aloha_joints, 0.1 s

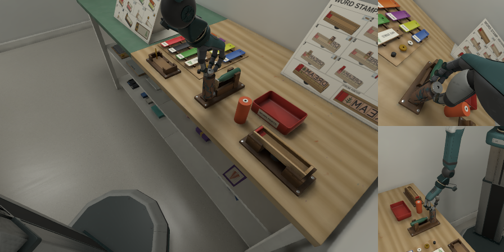R joints 28 71 101 -29 0, 538 -233 131, 0 0 -100, 89 -46 0, 21, tips 6 28 124, 31 61 125, 13 69 125. Torso joints 980. Base. Camera 44 -433 502, 55 31 -78, 48 -88 -1
[0.481, 1.247, 1.761, -0.512, -0.002, 0.22, 0.006, 0.028, 0.124, 0.031, 0.061, 0.125, 0.013, 0.069, 0.125, 0.980, 0.000, 0.000, 0.000]

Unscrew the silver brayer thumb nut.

[0.481, 1.248, 1.760, -0.511, -0.002, 0.30, 0.011, 0.024, 0.124, 0.030, 0.067, 0.125, 0.007, 0.070, 0.125, 0.980, 0.000, 0.000, 0.000]
